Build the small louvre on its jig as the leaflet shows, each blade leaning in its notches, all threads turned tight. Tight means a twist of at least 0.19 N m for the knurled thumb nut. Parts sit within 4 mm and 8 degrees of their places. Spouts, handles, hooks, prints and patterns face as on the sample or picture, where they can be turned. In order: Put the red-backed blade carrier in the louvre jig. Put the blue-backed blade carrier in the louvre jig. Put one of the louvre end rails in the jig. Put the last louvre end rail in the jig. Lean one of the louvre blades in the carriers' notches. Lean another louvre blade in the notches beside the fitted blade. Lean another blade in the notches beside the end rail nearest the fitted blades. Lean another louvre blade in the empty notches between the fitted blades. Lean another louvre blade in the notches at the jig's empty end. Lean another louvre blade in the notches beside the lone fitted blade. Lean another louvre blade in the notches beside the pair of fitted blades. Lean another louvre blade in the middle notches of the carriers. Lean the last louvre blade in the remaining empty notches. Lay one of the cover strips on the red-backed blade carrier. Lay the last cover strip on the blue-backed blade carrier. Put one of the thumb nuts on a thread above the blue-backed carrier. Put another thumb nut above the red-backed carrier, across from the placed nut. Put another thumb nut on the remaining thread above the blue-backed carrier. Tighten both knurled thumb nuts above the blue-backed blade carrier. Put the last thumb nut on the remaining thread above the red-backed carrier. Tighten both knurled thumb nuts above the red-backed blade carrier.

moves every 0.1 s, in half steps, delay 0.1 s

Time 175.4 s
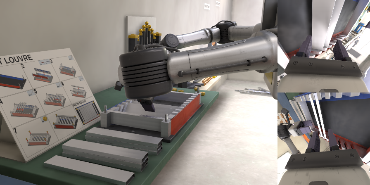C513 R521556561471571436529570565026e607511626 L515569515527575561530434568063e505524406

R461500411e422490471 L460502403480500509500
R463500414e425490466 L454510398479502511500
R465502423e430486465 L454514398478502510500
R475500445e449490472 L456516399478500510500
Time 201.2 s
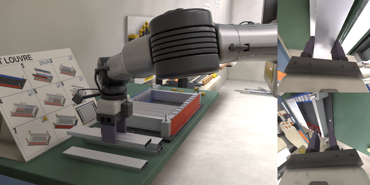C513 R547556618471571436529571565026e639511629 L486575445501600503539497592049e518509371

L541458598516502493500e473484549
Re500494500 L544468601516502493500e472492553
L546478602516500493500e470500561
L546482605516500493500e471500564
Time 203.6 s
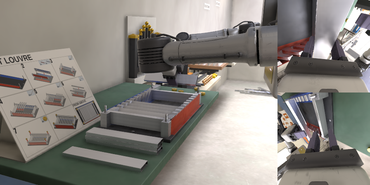C513 R547556618471571436529571565026e639511629 L543560578528573562530432567049e513522467

L518540548
L506534520
L498522503
hold
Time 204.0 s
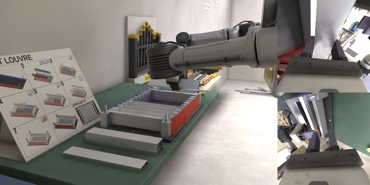C513 R547556618471571436529571565026e639511629 L547568587529571564529429565049e521528476

hold
hold
hold
L498500499
L497500498
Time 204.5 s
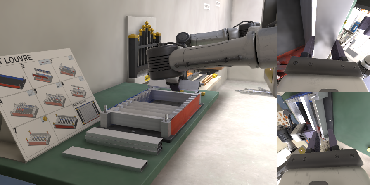C513 R547556618471571436529571565026e639511629 L547568587529571564529429565049e521529477

hold
hold
hold
L498506496
L495512490
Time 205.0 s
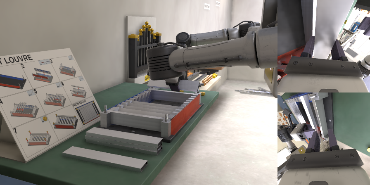C513 R547556618471571436529571565026e639511629 L546568586529571564529429565049e521529476

L490524478
L485534467
L483540462
L483540462
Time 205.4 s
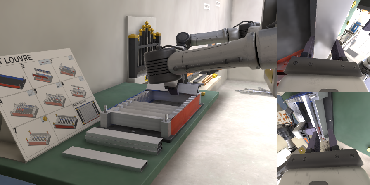C513 R547556618471571436529571565026e639511629 L545573582529571565529429565049e519532472

L485534470
L490526478
L493518484
L496510491500500500510
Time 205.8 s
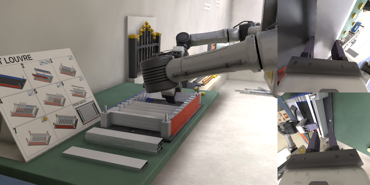C513 R547556618471571436529571565026e639511629 L542580576529571564529429565049e517536466

L498504496500500500506
hold
L500500500
hold
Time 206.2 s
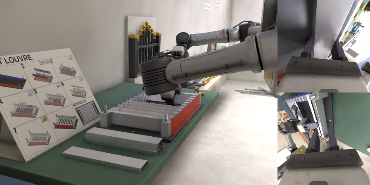C513 R547556618471571436529571565026e639511629 L541582574529571564529429565050e516537465

hold
hold
hold
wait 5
L496488491
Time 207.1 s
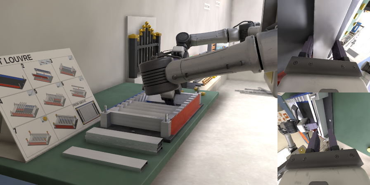C513 R547556618471571436529571565026e639511629 L541582574529571564529429565055e516537464

L491472480500500500511e483474482
L486446473499498502500
L485426467495500504500
L479430450491500504500
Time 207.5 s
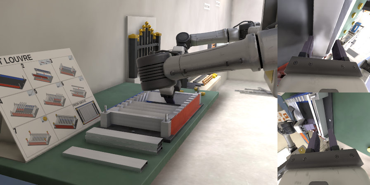C513 R547556618471571436529571565026e639511629 L540576571528571564529430565055e513532461

L471450431486500503500
L462476412484500507500e470458433
L457496401484500507500e473464425
L454506398482498506500
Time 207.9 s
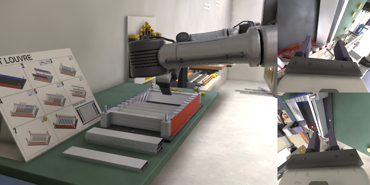C513 R547556618471571436529571565026e639511629 L534565557525577558531437571066e507522450

L455510396482498506500
L455510396481500507500
L455510393481500507500
L454508395482500506500e495476420
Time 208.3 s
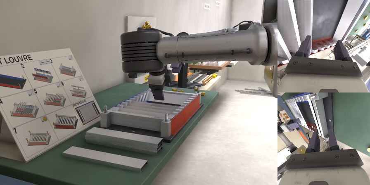C513 R547556618471571436529571565026e639511629 L524566535520585548533448578066e503517433

L454508395482500506500e499474417
L454510395481500507500e503476422
L455508396481500507500
L455508396482500506500
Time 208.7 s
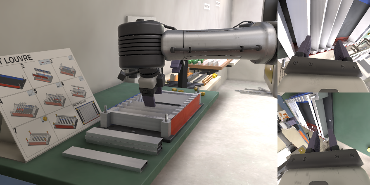C513 R547556618471571436529571565026e639511629 L515568513516591537535459584066e503512415

L455508396484498507500
L455508396483498509500e518482427
L454508395481500507500e520482428
L453506397482500506500e522482434
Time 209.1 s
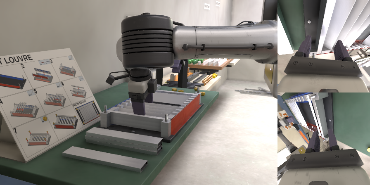C513 R547556618471571436529571565026e639511629 L505569490511596526536472589066e506509398

L455508396482498506500
L454506398483498509500
L455510396481500507500
L455510396481500507500
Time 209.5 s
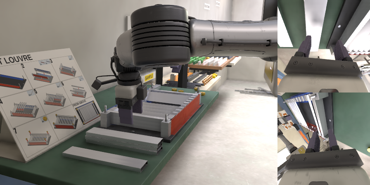C513 R547556618471571436529571565026e638510629 L496571468506599514537485592066e511507384

L456514399484498507500
L460528408487498506500e526502457
L466540421491500504500e521508466
L478538452495500501500e511512481
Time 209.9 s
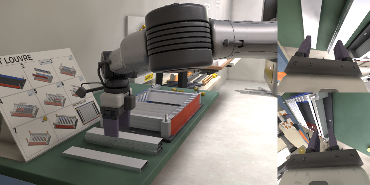C513 R547556618471571436529571565026e639511629 L487574447501600503536497593066e517507373

L490532478e501512494
L498520496499500502500e501508503
hold
hold
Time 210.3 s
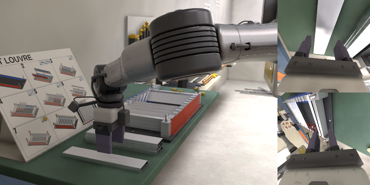C513 R547556618471571436529571565026e639511629 L484581440500600500537500593066e519509371

hold
L498512499500502500500
L498524496
L500538496500502500500
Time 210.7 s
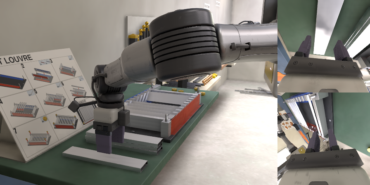C513 R547556618471571436529571565026e639511629 L484582440500600500537500593066e518510371

L501542498500502500489
L500534500
L500522500
hold
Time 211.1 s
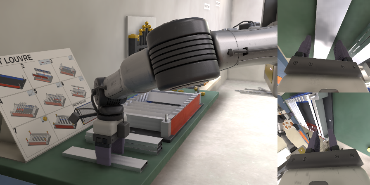C513 R547556618471571436529571565026e639511629 L484590440500600500538500592065e518513372

hold
L500500500
L500500500500500500486
hold
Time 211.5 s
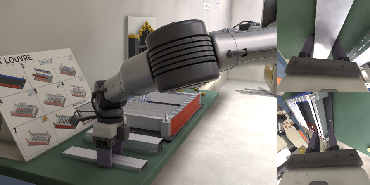C513 R547556618471571436529571565026e639511629 L483591440500600500538500592055e518514372

hold
hold
L500500500500500500491
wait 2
L500484500
L502464504
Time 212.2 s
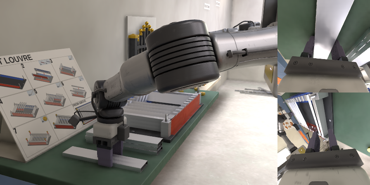C513 R547556618471571436529571565026e639511629 L484591440500600500538500592049e518514372

L508436521504500498500e498470499
L515418542507500497500e495462509
L527420568512500496500
L537436586515500495500
